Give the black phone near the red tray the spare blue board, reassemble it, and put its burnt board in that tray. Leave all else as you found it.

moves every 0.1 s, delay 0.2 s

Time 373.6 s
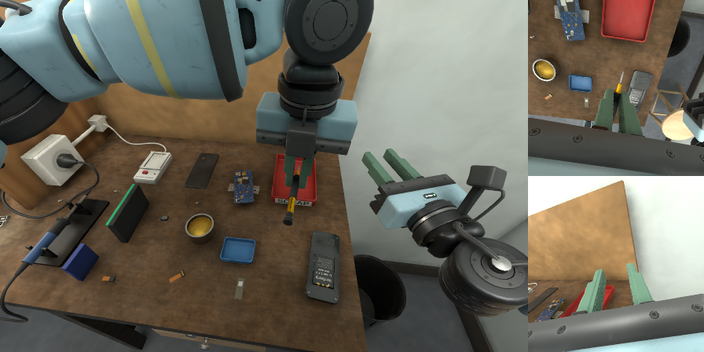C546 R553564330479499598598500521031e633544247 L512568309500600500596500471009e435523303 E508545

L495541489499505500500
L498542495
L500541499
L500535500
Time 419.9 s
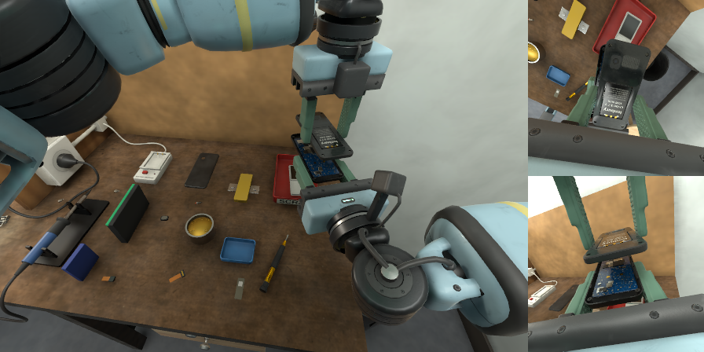C546 R523564328479499598598500521052e608542274 L525557327500600500598500521052e453515300 E508545

L498511496
L499509499
L500506500
L500505500500501500500
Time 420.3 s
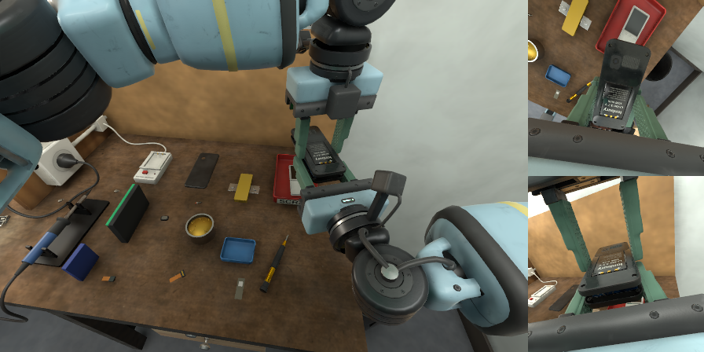C546 R523564328479499598598500521052e608542274 L523562325500600500598500521052e450518301 E508545

L500505500
L500505500
L500506500
L500507500
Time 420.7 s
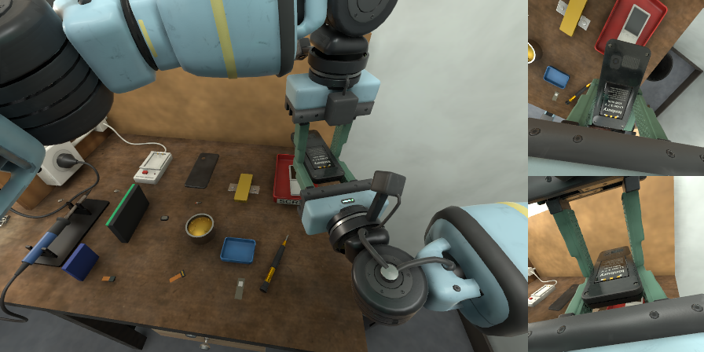C546 R523565328479499598598500521052e608542274 L524563325500600500598500520052e450519301 E508545

hold
hold
hold
L499502500
L499499500
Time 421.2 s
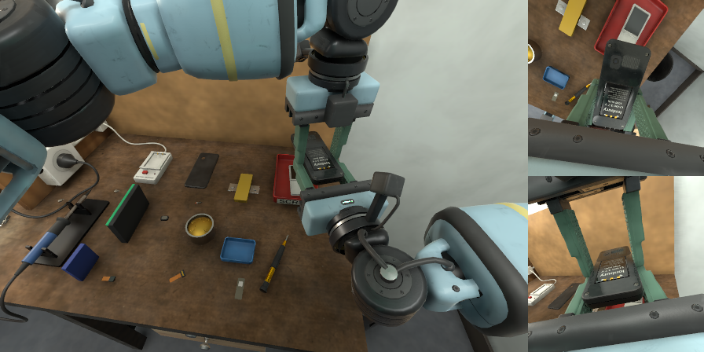C546 R523565328479500598598500521052e608542274 L524564325500600500598500520052e450519301 E508545

L500497500
L500496499
L500497499
hold
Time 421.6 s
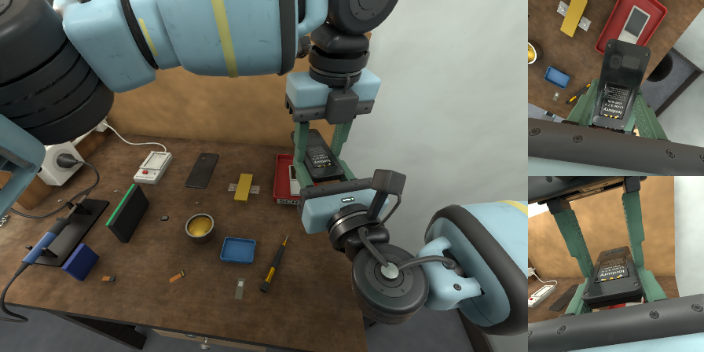C546 R523563328479499598598500521052e608541274 L523562325500600501598500520052e451518301 E508545

L500498500
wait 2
L500501499
L500503499
hold
L500501500
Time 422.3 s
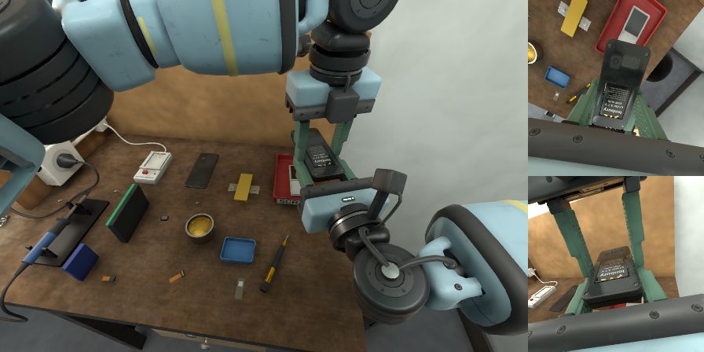C546 R523564328479499598598500521052e608541274 L524562325500600501598500520052e450518301 E508545

hold
hold
R500500500500500500524
hold
hold
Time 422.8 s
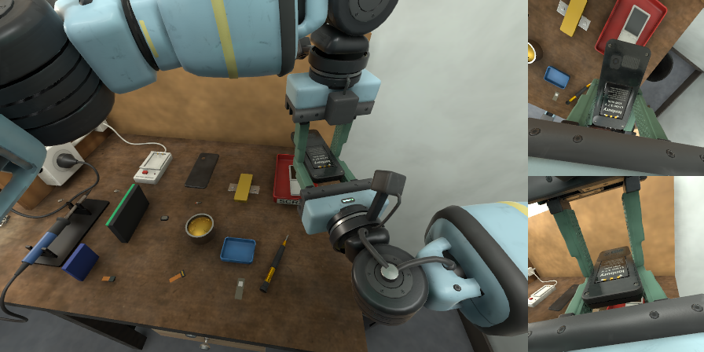C546 R523564328479499598598500521058e608541274 L524563325500600500598500520052e451519301 E508545

hold
hold
hold
L500493500e501493498
L500485500
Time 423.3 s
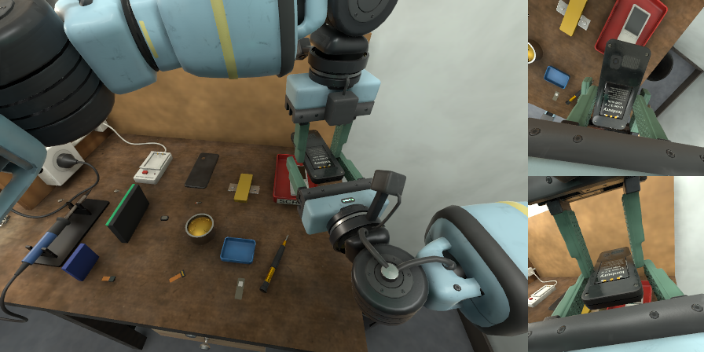C546 R523564328479499598598500521076e608541274 L524563325500600500598500520052e450519301 E508545

R500500500 L500482500
R502500500 L500484500
R512500501 L500490500
R525500502 L500496498
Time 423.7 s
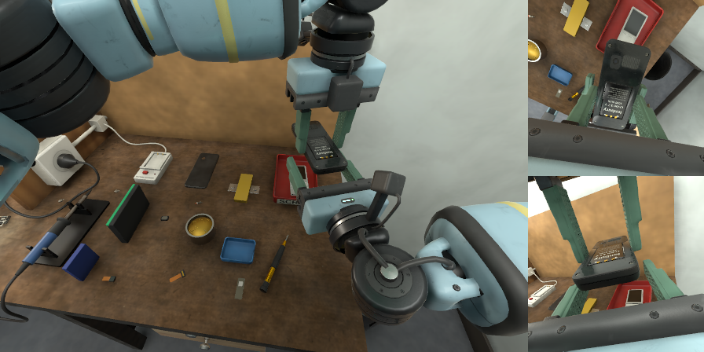C546 R523564328479499598598500521076e608542274 L523557325500600500598500520052e451515300 E508545

R538500503 L502500489500504500500
R546500503e538494464 L503501479500509500500
R550501503e539495458 L504504470500513500500
R551500503e535497455 L504509464500516500500
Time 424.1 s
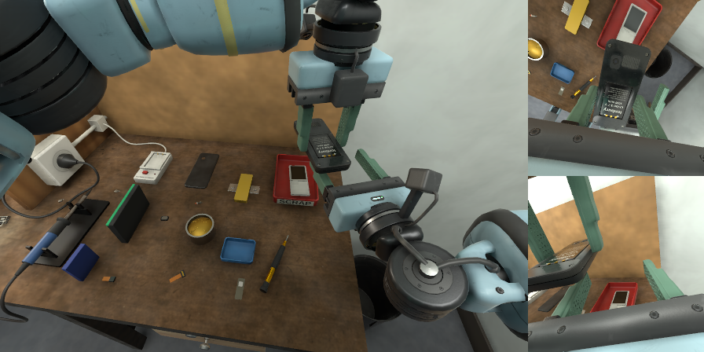C546 R539564329479499598598500521076e621540263 L524556321500600500599500514052e450515300 E508545

R550501503e533498453 L505519461500516501500
R549501503e526499455 L505527462499514501500
R541500503e519501462 L505535466499513500500
R530500502e512500473 L504540471500512500500
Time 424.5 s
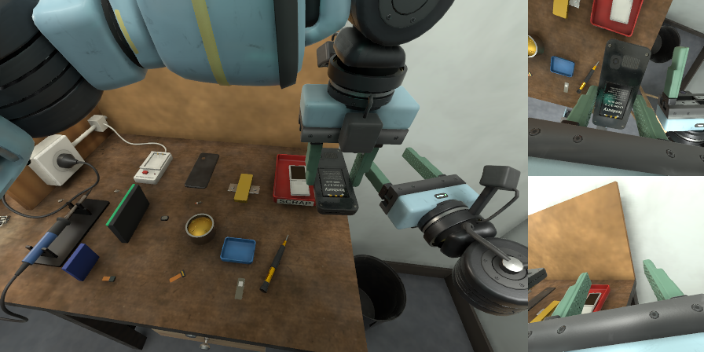C546 R561564331479499598598500521076e636539243 L526564304500600500600500490052e449517301 E508545

R516501501 L502543479500509500500
L501542487499505500500e501521504
L501542494e502520503
L501541498e500521503
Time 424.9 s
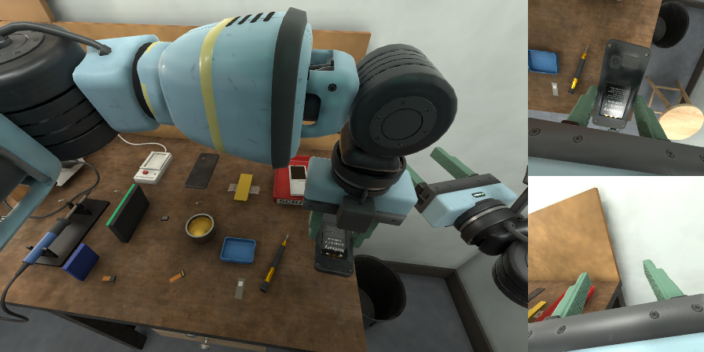C546 R569565331479499598598500521076e639539235 L528582294500600500597500477052e450526303 E508545

R500500500 L500535499e501518502
L500528500e501513501
L500519500
L500512500
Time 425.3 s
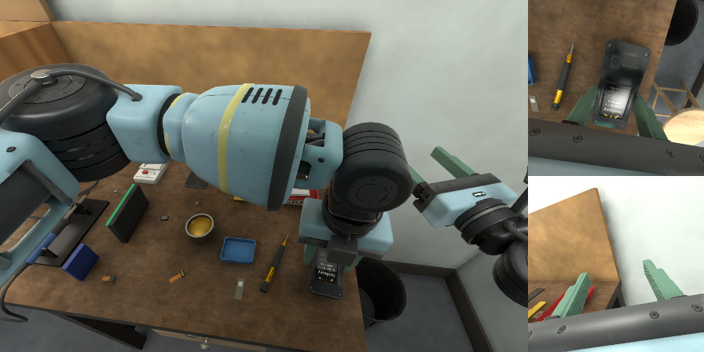C546 R569564331479499598598500521076e639539235 L528598293500600500597500476052e451534304 E508545

L500506500
hold
hold
L500503500500500500517
hold
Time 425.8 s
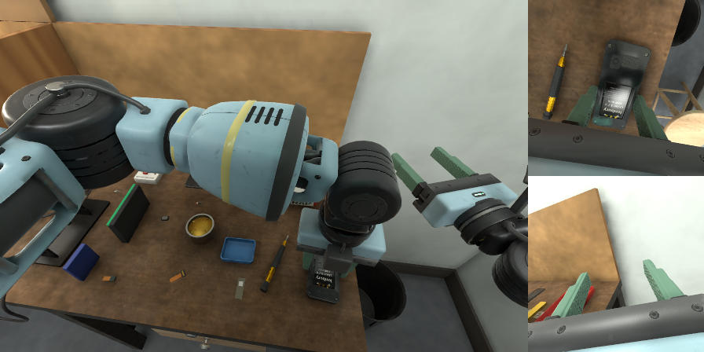C546 R569565331479499598598500521076e639539235 L528601294500600500597500477052e451536304 E508545

hold
L500499500
L500493500
L500482500
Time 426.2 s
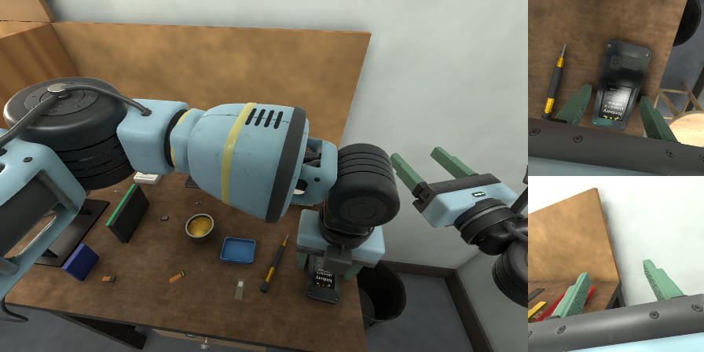C546 R569565331479499598598500521076e639539235 L528602293500600500597500477069e451536304 E508545

L500469500
L499458500
L498456501500501500497
L496463502e496478498
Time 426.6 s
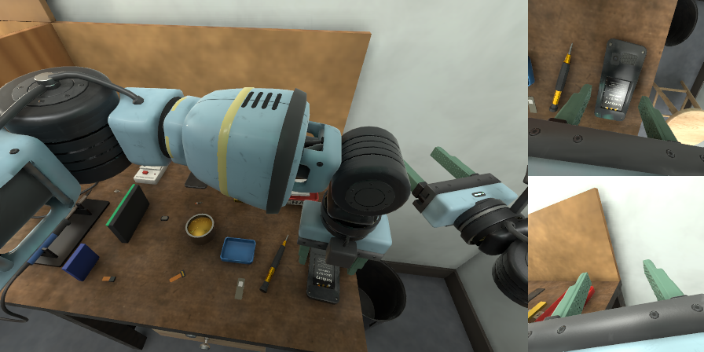C546 R569565331479499598598500521076e639539235 L528591293500600500597500477069e451530303 E508545

L491475504500502500477
L484487507500505500500
L479495509500508500480
L476499511500509500500
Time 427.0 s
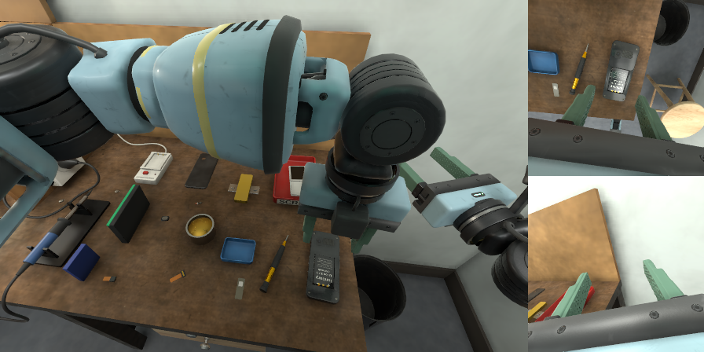C546 R569565331479499598598500521076e639539236 L525578295500600500596500474045e446524303 E508545

L474505512500509501500
L472514513500509501500
L478520511500507500500
L489523505e490509501
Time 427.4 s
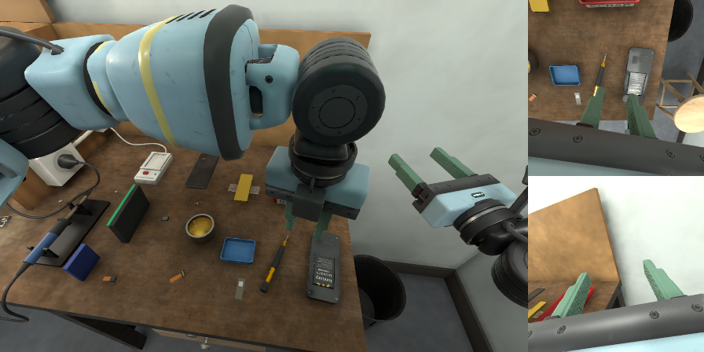C546 R569565331479499598598500521076e639539235 L514579300500600500592500461032e435527304 E508545

L498518501e497507501
L501508500e500505501
Le501500500
hold
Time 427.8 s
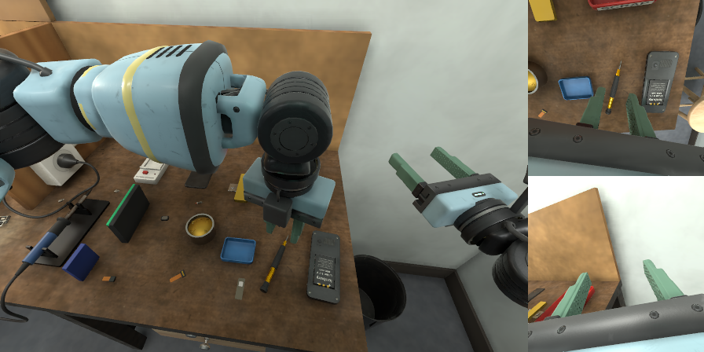C546 R569564331479499598598500521076e639539235 L509586302500600500590500457032e431530305 E508545

L500500500
L500505500
L500511500
L499519500
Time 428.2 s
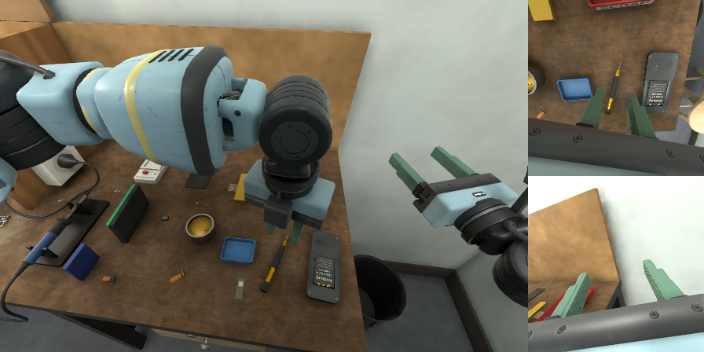C546 R569564331479499598598500521076e639539235 L509587302500600500590500457032e432530305 E508545

L499525500500501500500
L500526499
L500521499
L500516500
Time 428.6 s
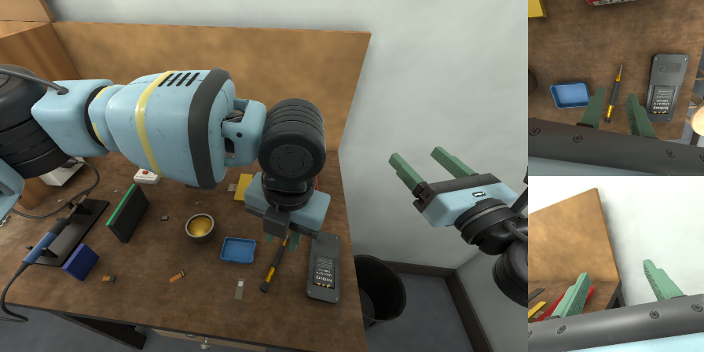C546 R569564331479499598598500521076e639539235 L509596302500600500590500456032e432536305 E508545

L500512501
L500508500
hold
L500501500
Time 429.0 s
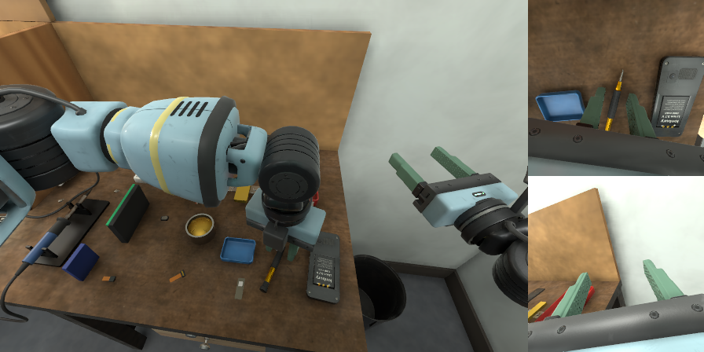C546 R569564331479499598598500521076e639539235 L509602302500600500590500456032e432539305 E508545

L500501500500500500468
hold
hold
hold
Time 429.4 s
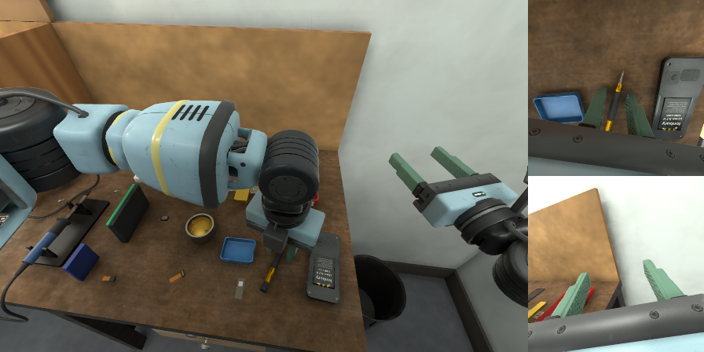C546 R569564331479499598598500521076e639539235 L509603302500600500590500456014e432539305 E508545

hold
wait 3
L500491500
L500478500e500484499
L500465500
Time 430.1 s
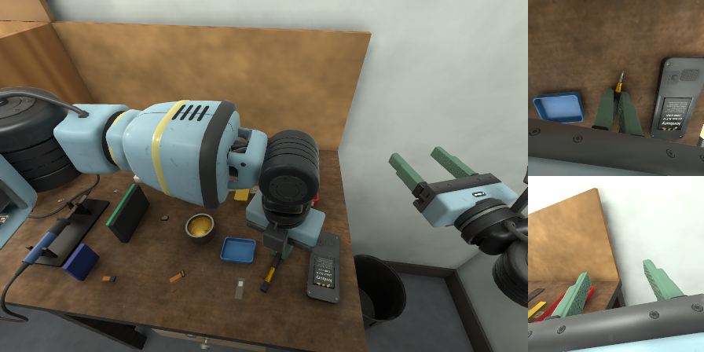C546 R569564331479499598598500521076e639539235 L509602302500600500590500456009e432539305 E508545

L500457500
L500454500
L501453502
L503457507500496500500
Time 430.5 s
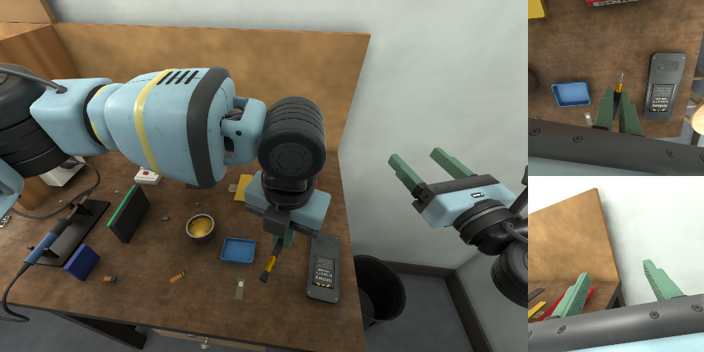C546 R569565331479499598598500521076e639539236 L509587302500600500590500456009e431529304 E508545

R498500500500500500494 L506464513500491500500e509479496
R488500499 L508471519500487500500e511481496
R476499498500500500488 L510477523500485500500
R462499498 L511481527500484500500
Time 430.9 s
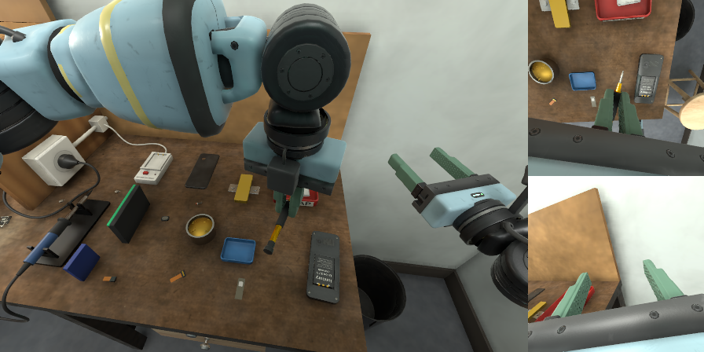C546 R568565331479499598598500521070e638539237 L511568306500600500594500465009e434520303 E508545

R453500498500500500490 L512486528500483500500
R450500497e470500547 L512490528500483500500
R450500496500500500489e464499547 L511493526500483500500
R449500496e462503544 L511496526501483500500
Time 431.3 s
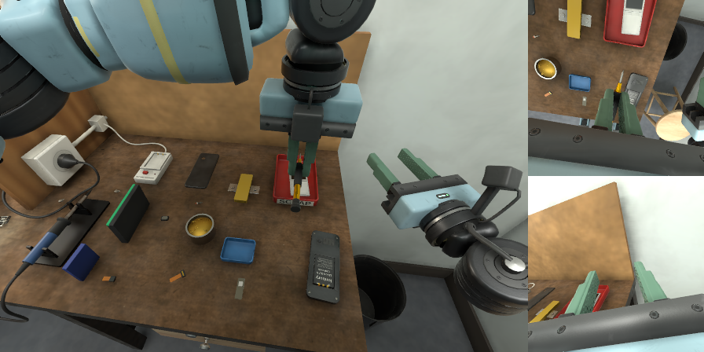C546 R551564330479499598598500521049e628539255 L516561318500600499599500489009e442517302 E508545

R451500497500500500494e459505540 L511498525501484500500
R460500498 L510500522501487500500
R470499498 L507502517501490500500
R484500498 L504508509500494499500
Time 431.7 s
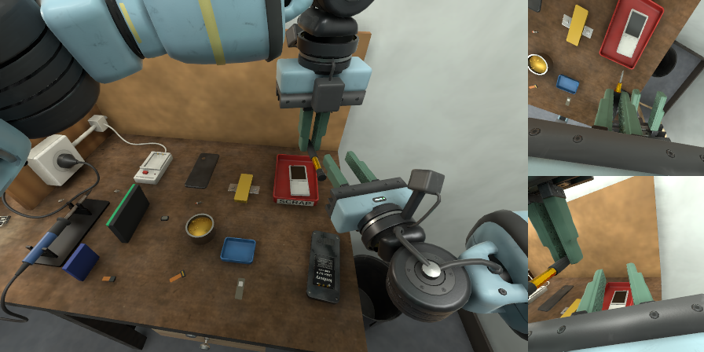C546 R529564329479499598598500521032e612541272 L521559329500600500599500514009e451517300 E508545

R495499499 L502515502
L500518500
R500500500 L500518500
L500511500e499501501
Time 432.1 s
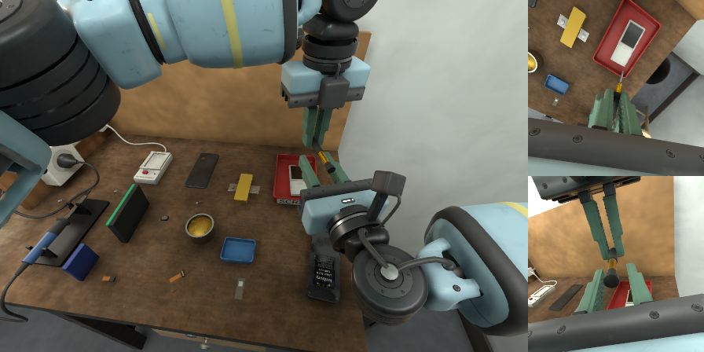C546 R523564328479499598598500521032e608542274 L522564332500600500598500521009e452520301 E508545

Le500498500
R500500500
hold
hold
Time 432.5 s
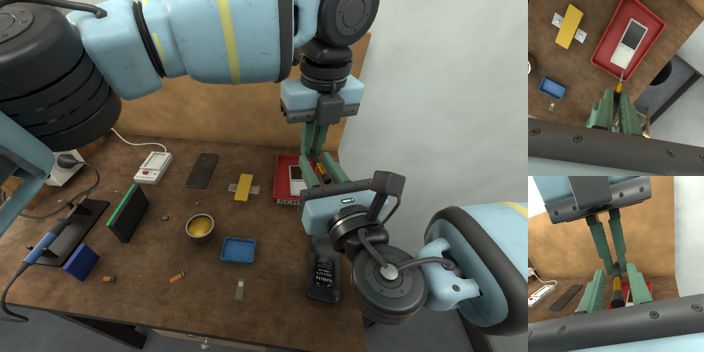C546 R523564328479499598598500521032e608542274 L522568332500600500598500521009e451521302 E508545

L499500500
R500500500500500500468
hold
hold
hold
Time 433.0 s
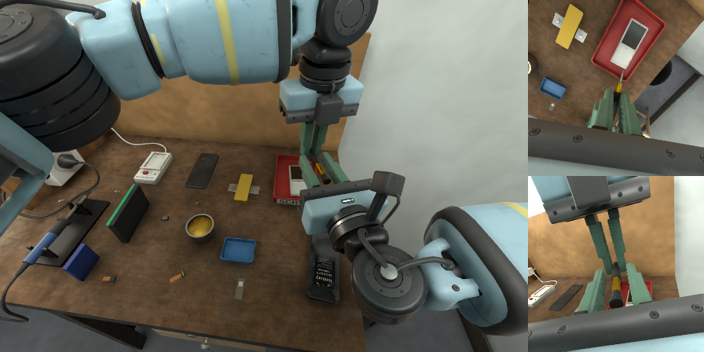C546 R523564328479499598598500521016e608542274 L522568332500600500598500521009e451521302 E508545

hold
hold
L500500500500500500523
hold
hold
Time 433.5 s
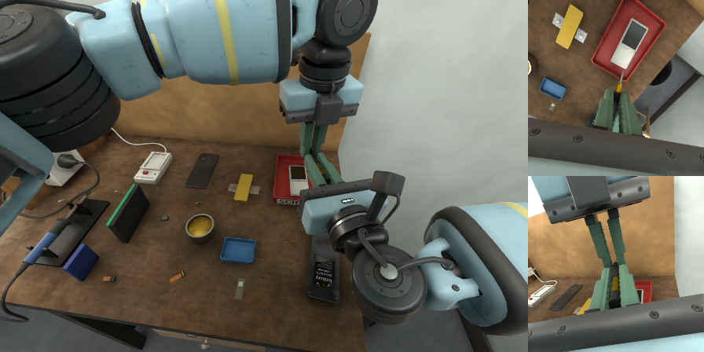C546 R523564328479499598598500521011e608542274 L522568332500600500598500521012e451521302 E508545

hold
L500497500
L500491500
R500500499497500500500 L500487499
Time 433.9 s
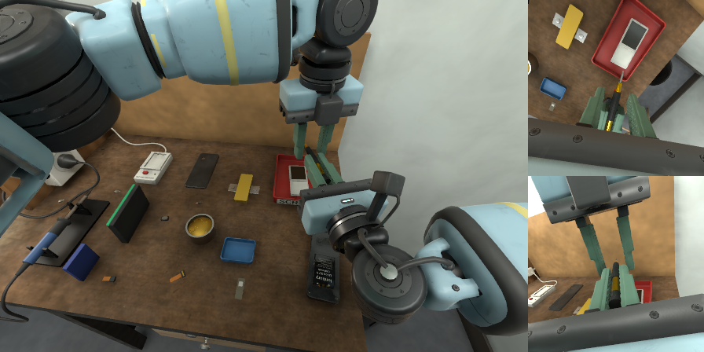C546 R523564328479499598598500521011e608542274 L522568332500600500598500521032e451521302 E508545

R501501498491500499500 L500486499
R501501497487500497500 L494489502500501501507
R501501496484500496500 L484495507500502500500
R501502495482500496500 L472499513500504500522
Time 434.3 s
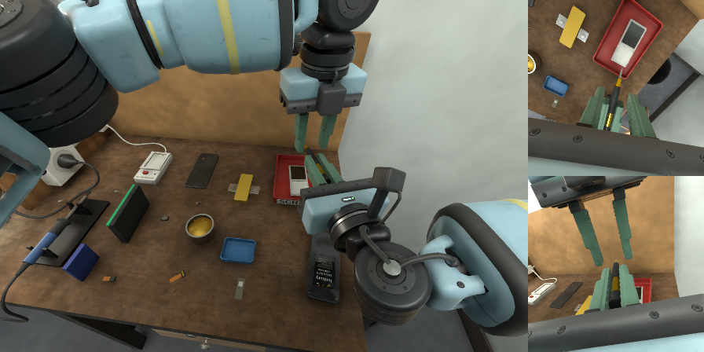C546 R523565328479508597598501521011e609539274 L522562332500600500598500521032e451518301 E508545

R500502495482500496500 L461501517500506500500e469500504
R500502494483500496500 L455502519500508500517e464501503
R501502494483500496500 L453503520500508500500e464504502
R501502494482500497500 L454507521500508500507e467506501
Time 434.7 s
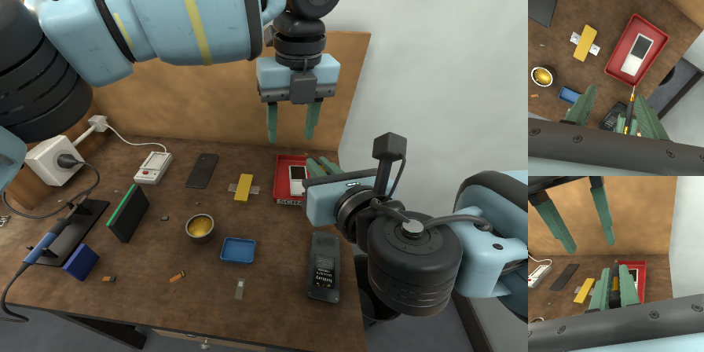C546 R524566325480534592598500521011e609530272 L508562338500600500599500514062e438519302 E508545

R502501494482500497500e500478495 L454510521500508500500
R502501493482500496500 L454513520500507500500
R501501493483500496500 L455515519500507500500
R501501492483500496500 L457518519500507500500
